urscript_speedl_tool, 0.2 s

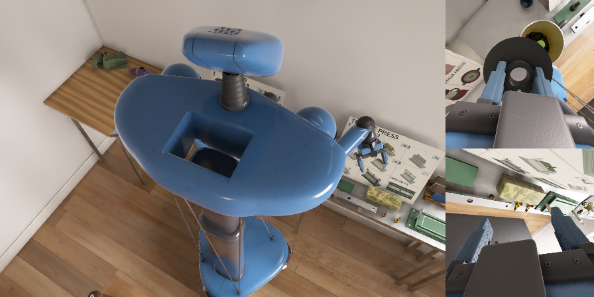R 603 1370 747, 32 86 -40, 94 -26 21, 94. L 217 1265 903, 42 91 8, 11 4 -99, 43. Base. Camera 1549, -5 85 53, 100 6 0

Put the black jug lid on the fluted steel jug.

speedl(in_tool([0.000, 0.000, 0.000, 0.00, 0.00, 0.00]), a=5) # right
rq_move(0) # right
speedl(in_tool([0.142, 0.116, 0.104, -0.18, -0.11, 0.21]), a=5) # left
rq_move(164) # left
set_base([0.000, 0.000, 0.00])
